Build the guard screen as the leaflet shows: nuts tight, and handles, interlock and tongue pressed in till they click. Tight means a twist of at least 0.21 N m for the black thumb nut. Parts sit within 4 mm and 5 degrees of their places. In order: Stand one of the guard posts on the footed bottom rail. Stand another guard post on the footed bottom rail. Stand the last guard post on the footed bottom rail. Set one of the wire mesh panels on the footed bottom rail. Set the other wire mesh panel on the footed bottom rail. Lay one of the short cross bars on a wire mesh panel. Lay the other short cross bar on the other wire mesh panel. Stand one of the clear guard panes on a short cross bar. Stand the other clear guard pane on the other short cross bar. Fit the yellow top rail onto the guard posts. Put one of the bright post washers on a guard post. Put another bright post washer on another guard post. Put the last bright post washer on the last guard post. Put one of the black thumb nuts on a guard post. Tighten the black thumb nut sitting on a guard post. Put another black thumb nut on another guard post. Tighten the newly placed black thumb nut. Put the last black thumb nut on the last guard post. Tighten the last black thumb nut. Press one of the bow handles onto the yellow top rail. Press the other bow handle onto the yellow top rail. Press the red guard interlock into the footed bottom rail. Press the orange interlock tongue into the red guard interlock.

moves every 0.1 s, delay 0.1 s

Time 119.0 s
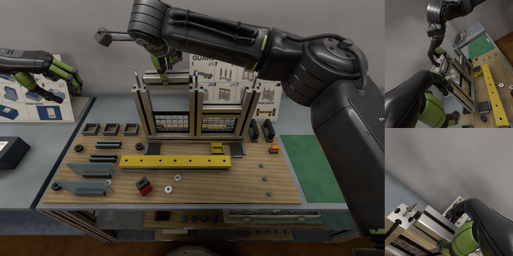C549 R481573368507599514500486599040t516517625i523573625m506573625r490543556l478542551e552538313 L420571341531594511411533468040t515481624i524426625m507425625r490460566l479461560e371555261 E500549

R500496498502497498500
hold
hold
hold
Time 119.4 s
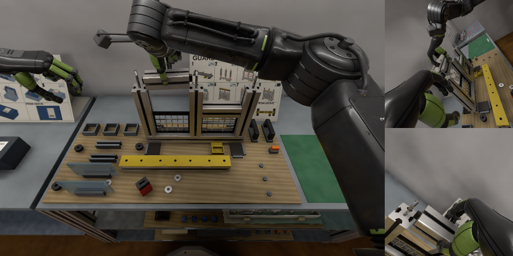C549 R481572368508598516497485599040t516517625i523573625m506573625r490543556l478542551e552538313 L420571341531594511411533468040t515481624i524426625m507425625r490460566l479461560e371555261 E500549

R501498498500500499500
R501498498500501499500
R501501498
R501504499
R499504499t500518496
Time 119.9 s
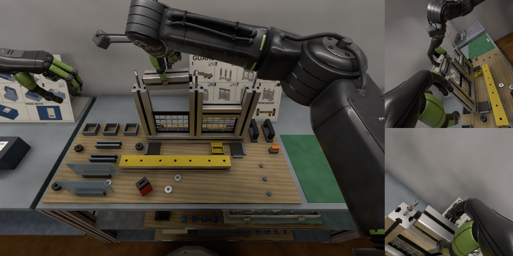C549 R481573368509598515498485599040t516517625i523573625m506572625r490543556l478542551e551538313 L420571341531594511411533468040t515481624i524426625m507425625r490460566l479461560e371555261 E500549

R497502498
R497503498
R500506498
R503509499500500502500e503505501
